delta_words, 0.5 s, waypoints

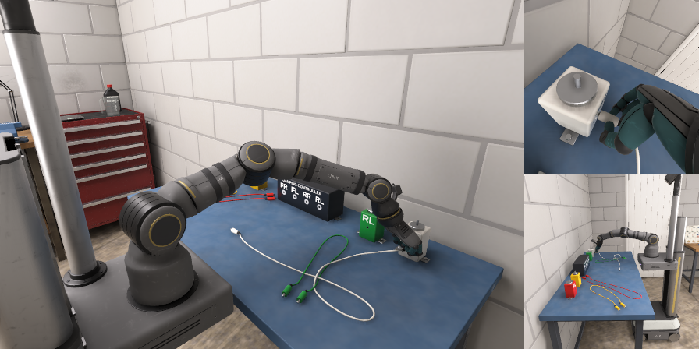R 385 490 714, 19 88 44, 55 28 -79, 2, tips 13 29 89, 15 49 91, 5 38 54. Base. Camera 526, -1 34 94, 100 2 0

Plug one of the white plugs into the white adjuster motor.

R right 8 away 10 tipnear 1 cw 4 tipleft 1 close 2t506522487i505479485m500500499 B500500500
